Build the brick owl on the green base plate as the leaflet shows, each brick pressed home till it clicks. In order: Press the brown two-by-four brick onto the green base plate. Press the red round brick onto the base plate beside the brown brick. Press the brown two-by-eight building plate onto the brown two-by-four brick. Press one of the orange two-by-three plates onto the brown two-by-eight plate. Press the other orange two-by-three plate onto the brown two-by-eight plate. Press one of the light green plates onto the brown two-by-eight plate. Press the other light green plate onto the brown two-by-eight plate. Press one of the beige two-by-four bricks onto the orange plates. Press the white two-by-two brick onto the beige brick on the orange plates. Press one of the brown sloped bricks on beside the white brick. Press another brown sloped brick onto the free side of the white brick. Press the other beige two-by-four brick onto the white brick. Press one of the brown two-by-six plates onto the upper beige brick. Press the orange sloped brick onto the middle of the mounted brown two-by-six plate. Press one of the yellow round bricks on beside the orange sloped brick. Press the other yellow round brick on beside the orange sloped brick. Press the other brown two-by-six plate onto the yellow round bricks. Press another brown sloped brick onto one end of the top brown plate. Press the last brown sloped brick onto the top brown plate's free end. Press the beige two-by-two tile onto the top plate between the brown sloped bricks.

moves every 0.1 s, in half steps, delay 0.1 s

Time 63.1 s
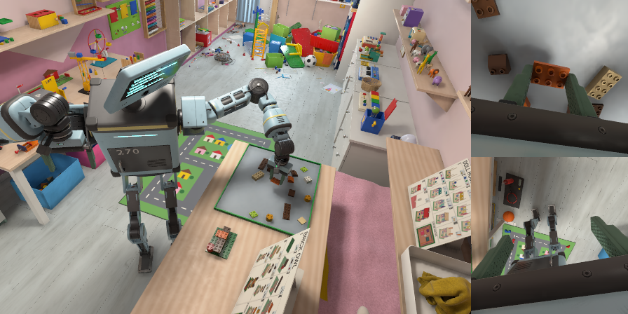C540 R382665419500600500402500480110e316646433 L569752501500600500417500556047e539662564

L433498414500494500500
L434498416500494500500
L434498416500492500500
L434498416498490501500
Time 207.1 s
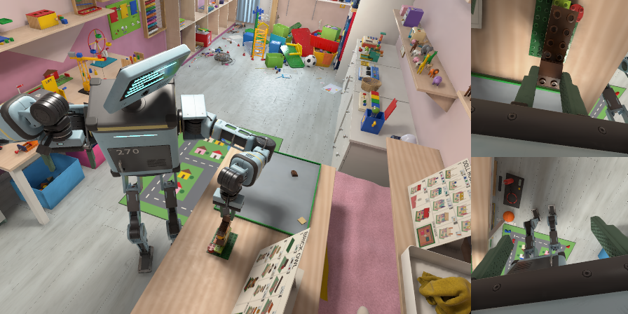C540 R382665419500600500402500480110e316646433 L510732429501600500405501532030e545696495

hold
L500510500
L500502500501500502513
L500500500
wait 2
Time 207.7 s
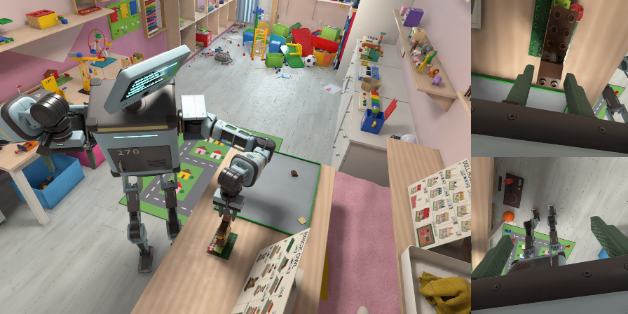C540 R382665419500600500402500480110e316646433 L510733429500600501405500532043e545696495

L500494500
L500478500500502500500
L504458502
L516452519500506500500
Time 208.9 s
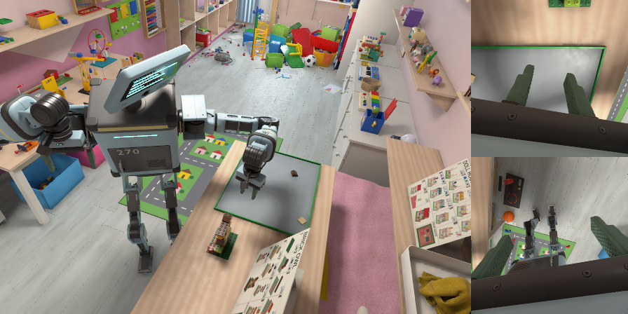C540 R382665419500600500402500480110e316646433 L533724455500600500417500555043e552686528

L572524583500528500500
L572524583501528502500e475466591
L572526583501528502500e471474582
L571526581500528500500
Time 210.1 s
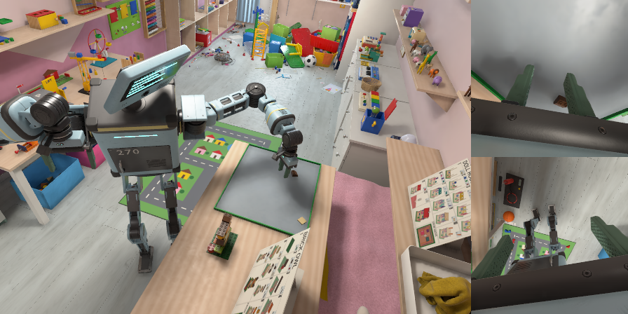C540 R382665419500600500402500480110e316646433 L580741508500600500464500593043e537671571

L572526583500524500500
L570530580500522500500
L563536572499520498500
L544538551499516498500
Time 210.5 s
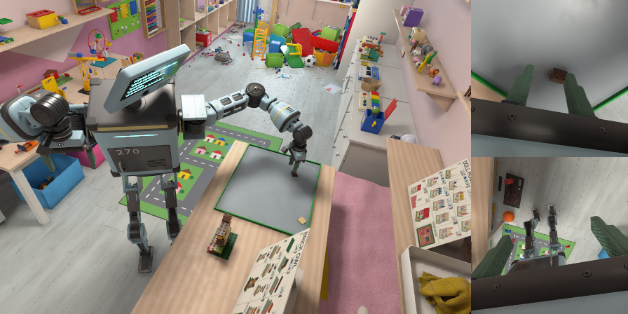C540 R382665419500600500402500480110e316646433 L595747526499600500481500598043e537673572

L526534529502510499500
L510520508
L503508501
hold
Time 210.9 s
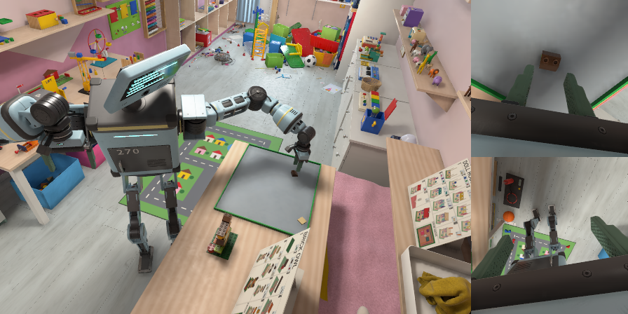C540 R382665419500600500402500480110e316646433 L602754533500600500489500599043e538675570

hold
L500516500
L500534500500502500500
L500544500
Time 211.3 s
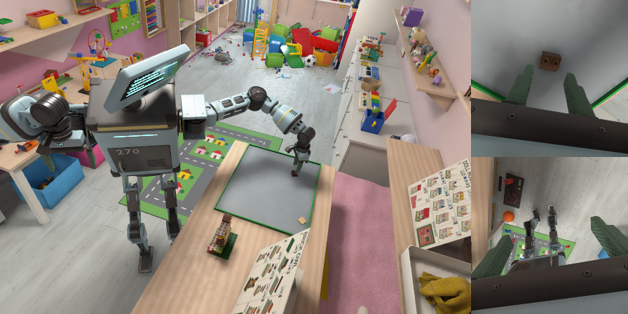C540 R382665419500600500402500480110e316646433 L602755533500600500488500599043e539676570

L500542500
L500534500
L500526500
L500516500
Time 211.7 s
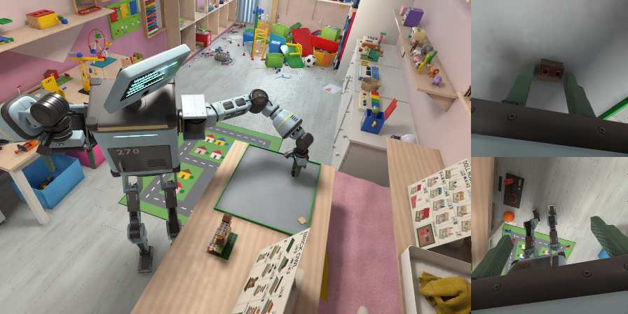C540 R382665419500600500402500480110e316646433 L602764533500600500489500599043e540678567

L500508500
hold
hold
L500500500500500500460
L500500500500500500460
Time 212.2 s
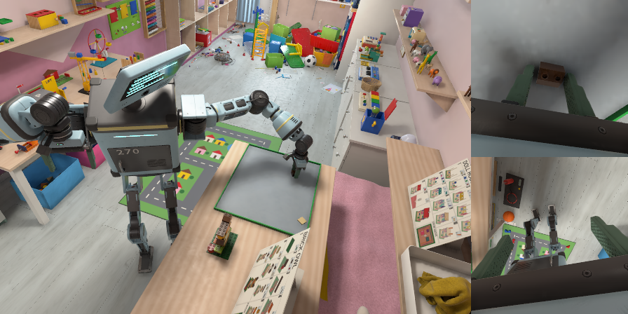C540 R382665419500600500402500480110e316646433 L602766533500600500489500599043e541679566

L500500500500500500460
L500500500500500500469
hold
hold
L500478500
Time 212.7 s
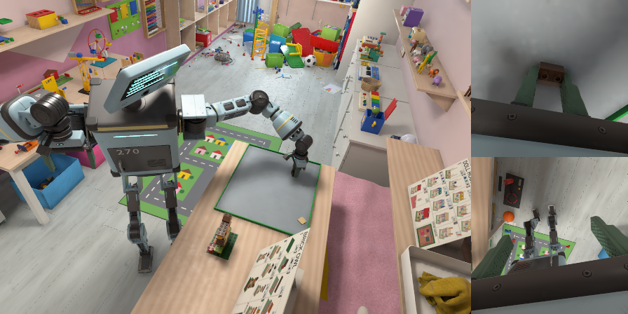C540 R382665419500600500402500480110e316646433 L602766533500600500489500599031e541679566

L499452498e486494520
L489438490500496500500e486484520
L479436475500490500500e487478517
L464442454500484500500
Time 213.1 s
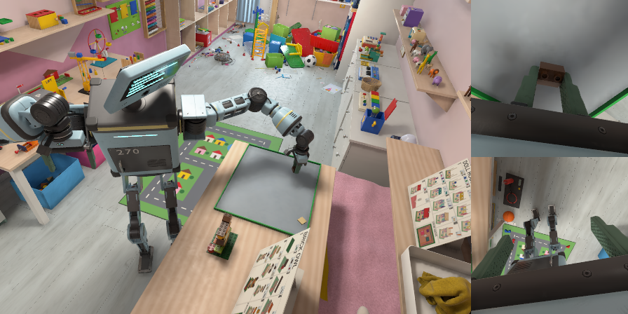C540 R382665419500600500402500480110e316646433 L601756531500600500487500599031e539677569

L449452433500482500500
L437462421500482500500
L435470420501480502500
L434472418499478503500
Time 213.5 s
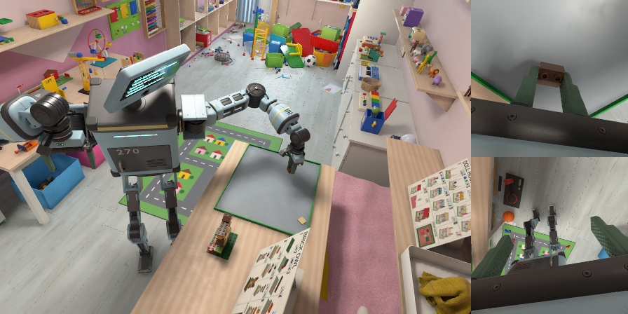C540 R382665419500600500402500480110e316646433 L589746517501600501474500597031e537672571

L434472416498478501500
L435472417500478500500e515506478
L435474420500476500500e517512474
L434472416498476501500
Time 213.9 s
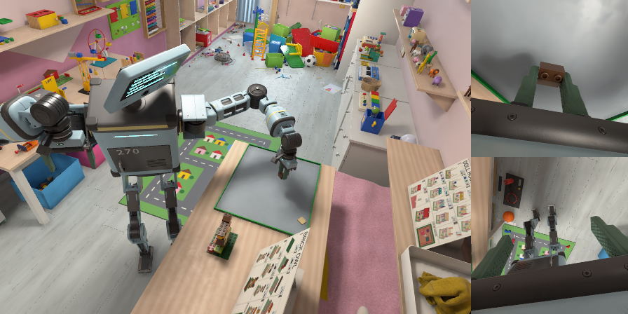C540 R382665419500600500402500480110e316646433 L575740500501600501458500591031e539671568

L436472419498476501500
L434472418500476500500
L434472418500476500500
L435472417501476502500
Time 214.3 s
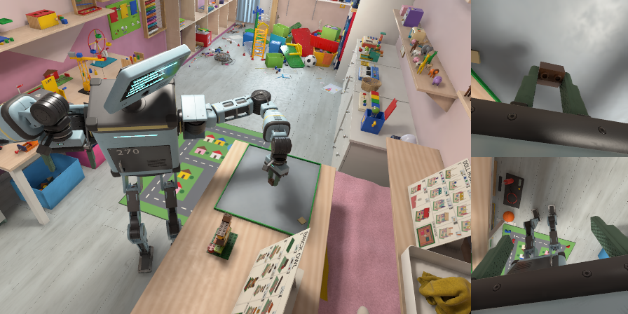C540 R382665419500600500402500480110e316646433 L560734482501600500443500582031e544674559

L435472417501474502500
L435474417500474500500
L435474417500476500500
L435474417500476500500
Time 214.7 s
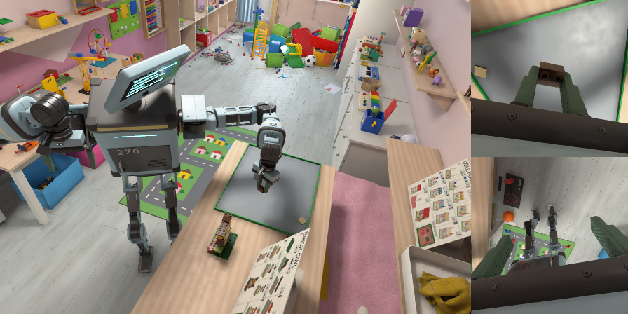C540 R382665419500600500402500480110e316646433 L546728465500600501429500570031e550680543

L434476416500476500500
L433482417500476500500e502528397
L433486417499476498500
L433490414499478498500
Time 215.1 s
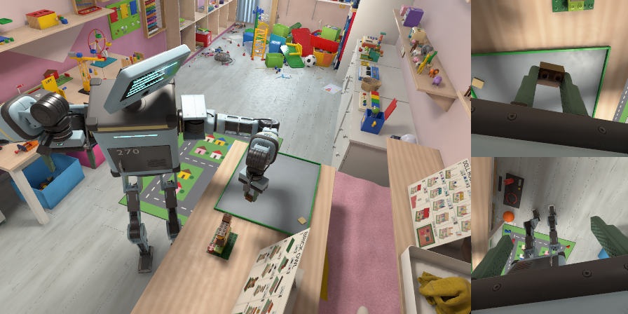C540 R382665419500600500402500480110e316646433 L531723447500600501417500556031e552688521

L432496415500478500500
L432498415498480501500e472506396
L433500417498480501500e469490407
L436504419499482498500e465482416
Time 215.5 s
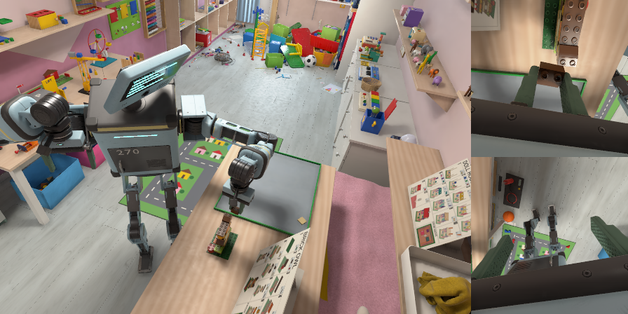C540 R382666419500600500402500480110e316646433 L516722428500600501410499543031e547691498

L442512425499484498500e463486424
L459522450498488501500
L478528474498492501500
L494518490
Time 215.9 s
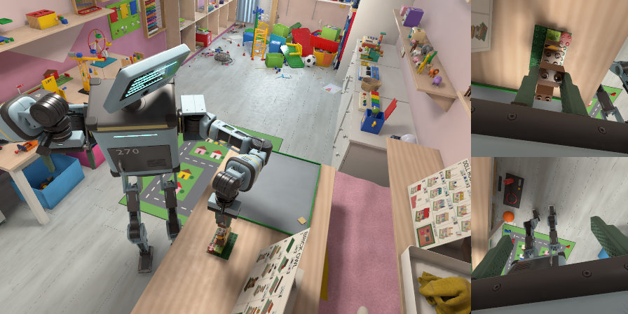C540 R382666419500600500402500480110e316646433 L506725415500600500405500532031e539689482

hold
L501500502
hold
L500502500
L498514501
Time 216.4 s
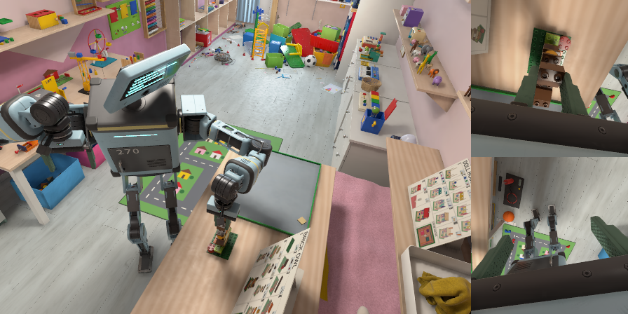C540 R382665419500600500402500480110e316646433 L505727414500600500405500532031e539690481

L497528502498500501500
L499530503
L501524502
L500516500
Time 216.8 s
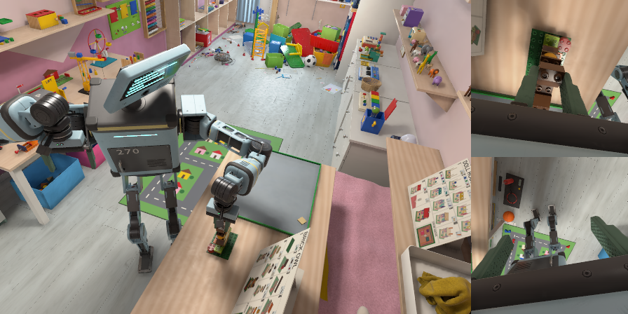C540 R382665419500600500402500480110e316646433 L505731415500600499405500532031e539692482

L499510498
hold
hold
hold
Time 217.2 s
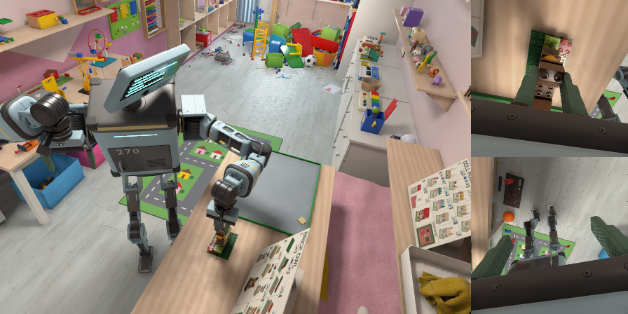C540 R382665419500600500402500480110e316646433 L505734414500600499405500532031e539693482

L500504500
L500508500
L500512500
L500514500
L500520500
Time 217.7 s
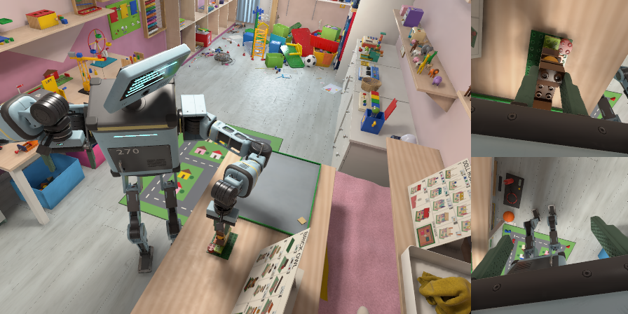C540 R382665419500600500402500480110e316646433 L505734414500600499405500532031e539693483

L500522500
L500520500
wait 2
L500510500
L500502500500500500513
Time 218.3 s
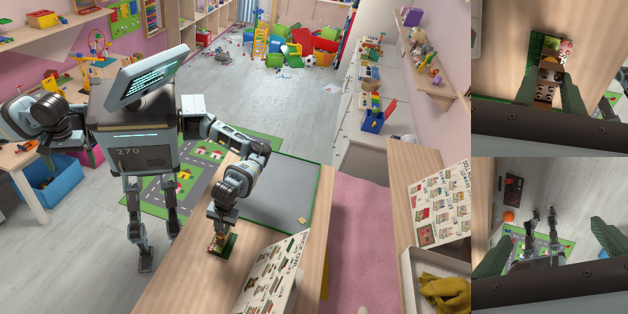C540 R382665419500600500402500480110e316646433 L505735414500600499405500532031e539694483

L500500500
hold
hold
L501494502
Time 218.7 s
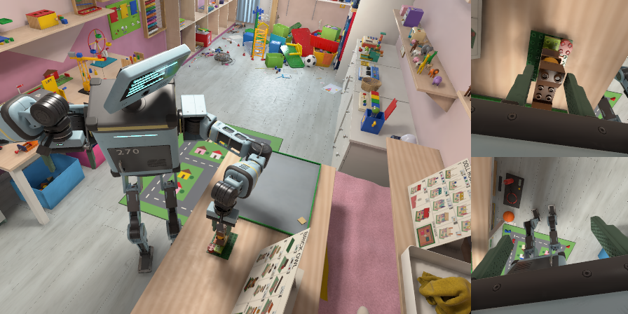C540 R382665419500600500402500480110e316646433 L505735414500600499405500532044e539694483

L500478500
L502458499
L509446504500504500500
L522446510502506499497
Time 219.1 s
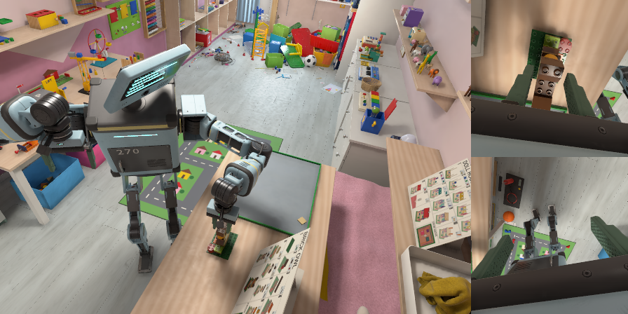C540 R382665419500600500402500480110e316646433 L505730414500600499405500532044e539692482

L550460522502510499500
L575478533500512500500e528484551
L593494540500514500500e532488562
L597504543500518500500e528494564
